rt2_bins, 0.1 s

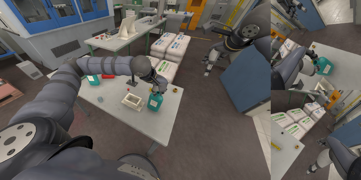R 587 -122 1155, 0 0 -100, 100 0 0, 96, tips 15 -12 123, 21 106 124, 4 106 125, -13 107 122, -28 104 102. L 454 47 1026, 0 0 -100, -79 61 0, 15, tips 16 -33 123, 23 -63 125, 7 -65 125, -9 -41 58, -21 -41 52. Camera 123 32 1398, 61 27 -74, 40 -92 0

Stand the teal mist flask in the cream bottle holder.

0 128 128 128 128 128 128 0 128 128 128 128 128 128 128 128 128 128 128 128 128 128 128 128 136 141 126 127 129 252 128 128 128 128 128 128 128 128 128 128 128 128 128 128 128
